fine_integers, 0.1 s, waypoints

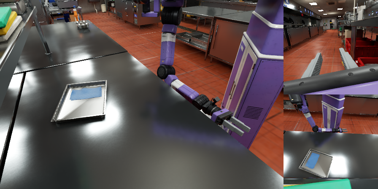R -159 555 487, -77 63 -2, 62 76 18, 50. Camera 108 1204 1083, 29 -77 -57, -95 -32 -4
-15854,55488,48695,-4092,-15826,-6694,5028

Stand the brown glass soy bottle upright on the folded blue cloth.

-15864,55447,44716,-4092,-15826,-6679,5028
